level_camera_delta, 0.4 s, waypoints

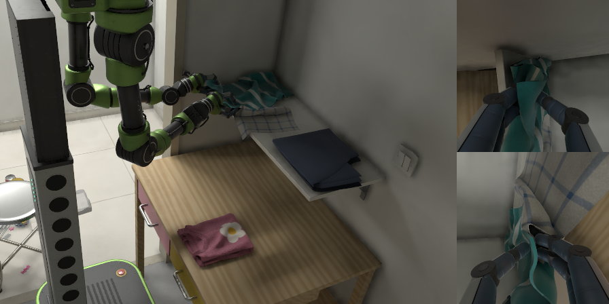R 123 984 1708, 70 40 60, -16 90 -41, 7, tips 0 -13 145, 12 11 146, -12 11 147. L 44 968 1848, 70 33 64, 41 -91 1, 0, tips 0 8 146, 12 -5 148, -12 -4 147. Base. Camera 2104, 6 58 81, 99 -10 0

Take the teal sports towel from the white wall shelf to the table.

R500497501500500501511t500495500i500505500m500507500 L500500500500500500500t500473484i500522488m500520489 B500500500
